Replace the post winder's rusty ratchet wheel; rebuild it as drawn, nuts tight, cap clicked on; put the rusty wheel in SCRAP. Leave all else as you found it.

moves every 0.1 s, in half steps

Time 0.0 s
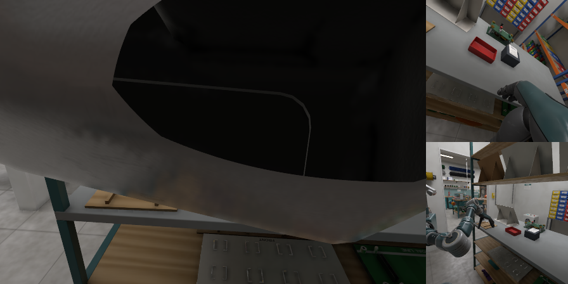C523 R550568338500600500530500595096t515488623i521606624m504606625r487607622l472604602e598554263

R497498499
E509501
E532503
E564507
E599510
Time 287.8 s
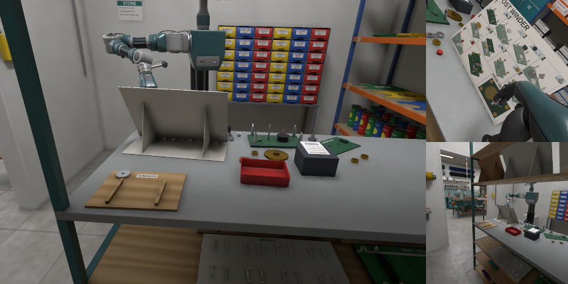C523 R430576545500600500541500409063t515508625i524586626m507586625r490540566l478539559e362513625

B493471505
B493474504
B494478503
B496481503
B497485502
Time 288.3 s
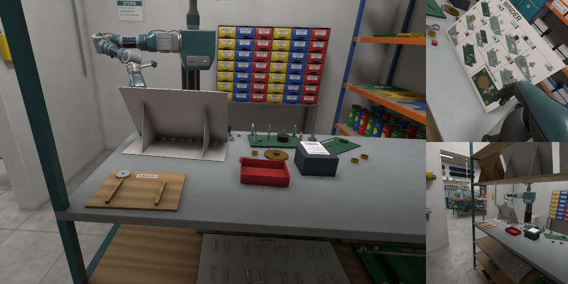C523 R418576545500600500542500409063t515508625i524586626m507586625r490540566l478539559e349513623

B497488502
B498492501
B499496501
B499498501
B498496502
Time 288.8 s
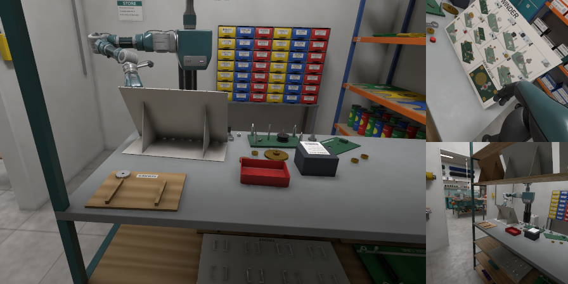C523 R415576545500600500543500410063t515508625i524586626m507586625r490540566l478539559e345513623

B497491504
B495486507
B493482510
B491477513
B490473515
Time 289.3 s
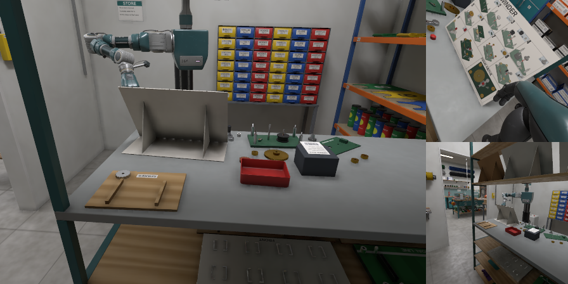C523 R410576544500600500545500411063t515508625i524586626m507586625r490540566l478539559e338513621

B489469517
B488466518
B486462520
B485459522
B484456524
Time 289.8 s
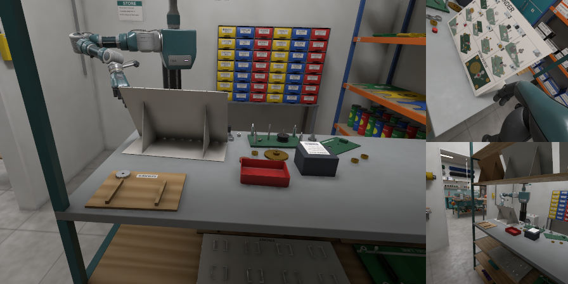C523 R399576543500600500551500414063t515508625i524586626m507586625r490540566l478539559e321513614

B484453525
B483451527
B482450528
B482449528
B482448528
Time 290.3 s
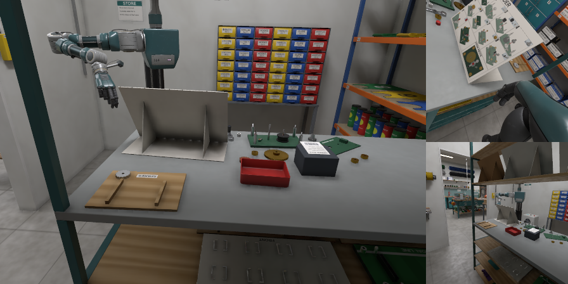C523 R383576539500600500559500420063t515508625i524586626m507586625r490540566l478539559e299513603

B482447528
B481447529
B481447529
B482448528
B483450527
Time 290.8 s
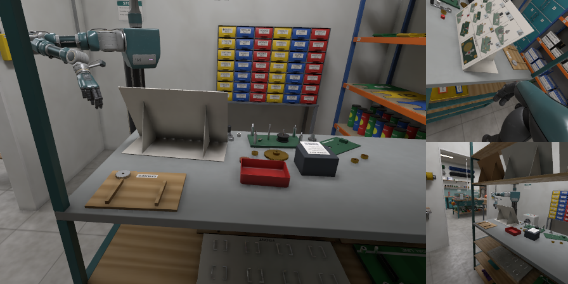C523 R366576534500600500567500426063t515508625i524586626m507586625r490540566l478539559e276513588

B483452526
B483454525
B484456524
B485458523
B486461521
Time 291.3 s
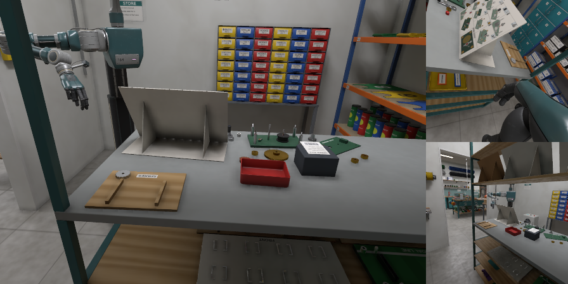C523 R352576528500600500574500433063t515508625i524586626m507586625r490540566l478539559e257513573

B487465519
B489470516
B490474514
B492477512
B493481511
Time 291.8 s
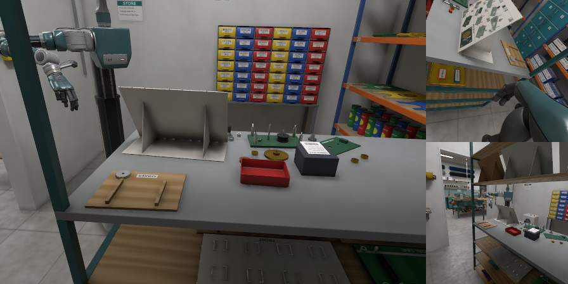C523 R343576523500600500578500437063t515508625i524586626m507586625r490540566l478539559e246513563

B495486508
B496491505
hold
B500497502
B503495504
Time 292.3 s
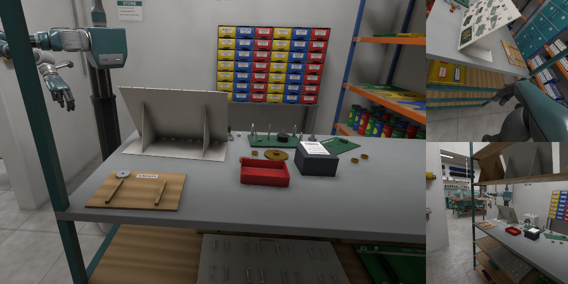C523 R341576522500600500579500438063t515508625i524586626m507586625r490540566l478539559e243513560

B505489507
B507483510
B509478514
B512473518
B514469521
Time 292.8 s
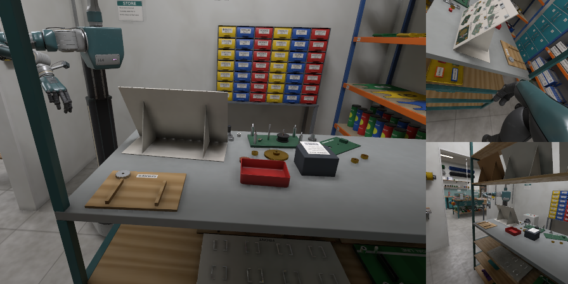C523 R341576513500600500581499442063t515508625i524586626m507586625r490540566l478539559e242513547

B515465523
B516461525
B518458528
B520455530
B521453531
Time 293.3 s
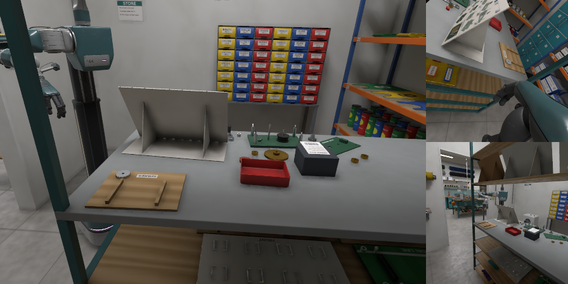C523 R343576494500600500586500450063t515508625i524586626m507586625r490540566l478539559e242513518

B522451532
B522450533
B523449534
B523449534
B522450533
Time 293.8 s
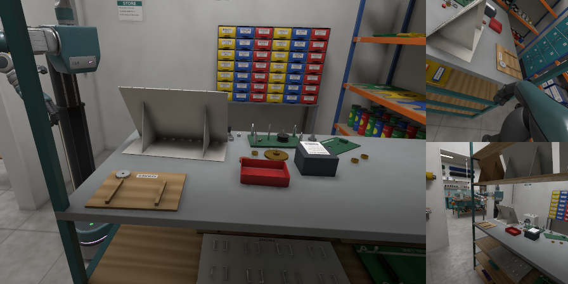C523 R349576469500600500592500461063t515508625i524586626m507586625r490540566l478539559e245513481

B521451532
B521452531
B521454530
B519457529
B518460527
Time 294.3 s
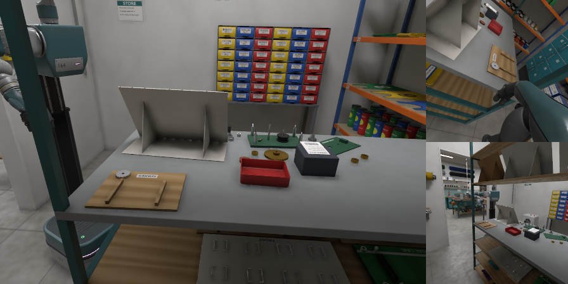C523 R357576447500600500596500471063t515508625i524586626m507586625r490540566l478539559e253513448

B516464524
B514468521
B512472518
B510477515
B508482512
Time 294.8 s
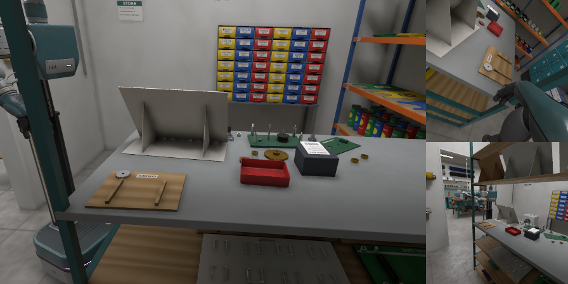C523 R364576433500600500598500478063t515508625i524586626m507586625r490540566l478539559e260513426

B505487509
B503492505
hold
hold
hold
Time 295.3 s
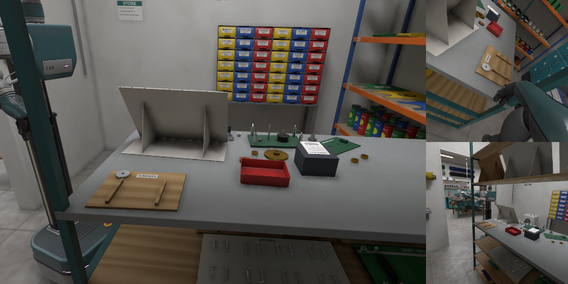C523 R366576430500600500598500480063t515508625i524586626m507586625r490540566l478539559e261513421

hold
hold
R510500502
R522498505
R544498506
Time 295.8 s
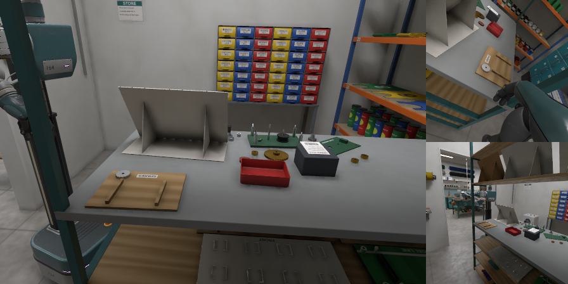C523 R368576431500600500598500480063t515508625i524586626m507586625r490540566l478539559e264513420

R566498505500498500500
R587500507
R598500509500498500500
R603500511
R605498510499498498500
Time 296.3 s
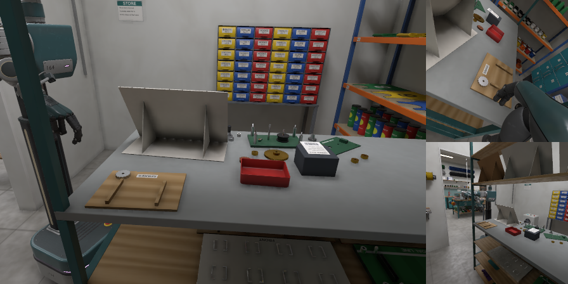C523 R390576432500600500598500481063t515508625i524586626m507586625r490540566l478539559e289511410

R604496508499498498500
R603496509499498498500
R603498509
R601504510499498498500
R591522507
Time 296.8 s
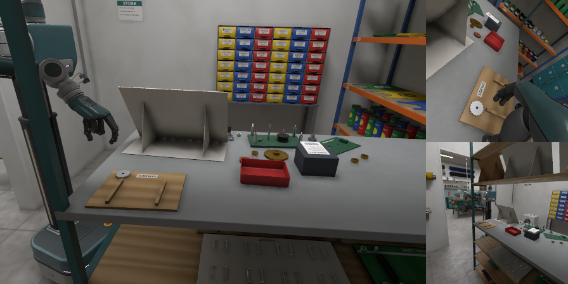C523 R418576433500600500599500483063t515508625i524586626m507586625r490540566l478539559e317511409

R575544506499498498500e581502514
R546566504
R521576502
R501580502
R498572501
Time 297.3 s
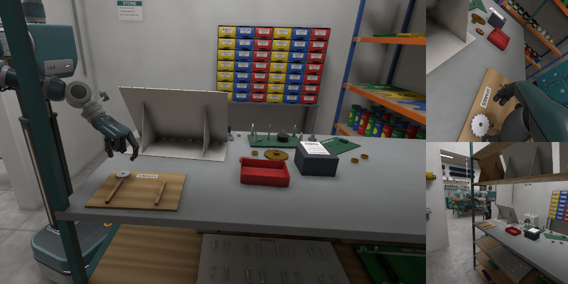C523 R429593434500600501599500484063t515508625i524586626m507586625r490540566l478539559e330516412

R497552503
R500532504
R499514503
R496504502498500501500
hold
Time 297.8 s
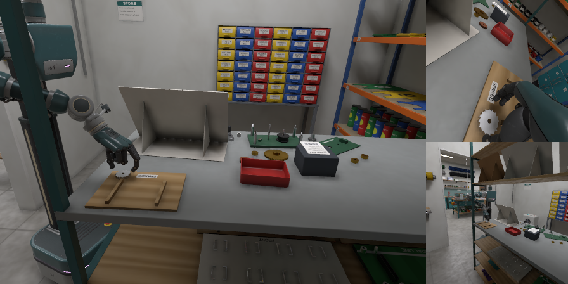C523 R429601434501600500599500484063t515508625i524586626m507586625r490540566l478539559e332520413

R499498503
hold
R498504501500506500500
R497510499500514500500
R497518499500518500500
R497524499500516500500
